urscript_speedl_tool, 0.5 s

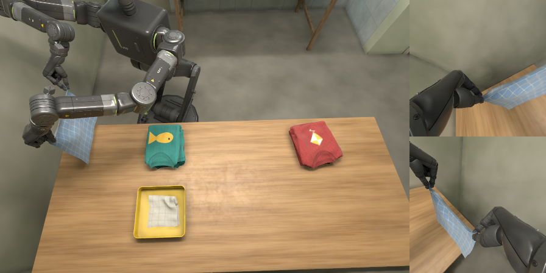R -605 760 588, 17 93 -34, -89 0 -45, 0, tips 13 40 125, 17 50 125, 6 45 63, -10 43 56, -22 42 51. L -592 757 340, 1 100 -6, 99 0 15, 0, tips 14 -40 126, 16 -53 126, 6 -45 63, -10 -43 56, -22 -42 51. Base. Camera 1074, -1 91 42, 100 1 0

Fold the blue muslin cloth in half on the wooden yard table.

speedl(in_tool([-0.019, 0.032, 0.022, 0.00, 0.00, 0.00]), a=5) # right
rq_move(254) # right
set_thumb([0.000, 0.000, 0.000]) # right
set_index([0.000, 0.000, 0.000]) # right
set_middle([0.000, 0.000, 0.000]) # right
set_ring([0.000, 0.000, 0.000]) # right
set_little([0.000, 0.000, 0.000]) # right
speedl(in_tool([0.001, -0.032, 0.020, 0.00, 0.00, 0.00]), a=5) # left
rq_move(255) # left
set_thumb([0.000, 0.000, 0.000]) # left
set_index([0.000, 0.000, 0.000]) # left
set_middle([0.000, 0.000, 0.000]) # left
set_ring([0.000, 0.000, 0.000]) # left
set_little([0.000, 0.000, 0.000]) # left
set_base([0.000, 0.000, 0.000])
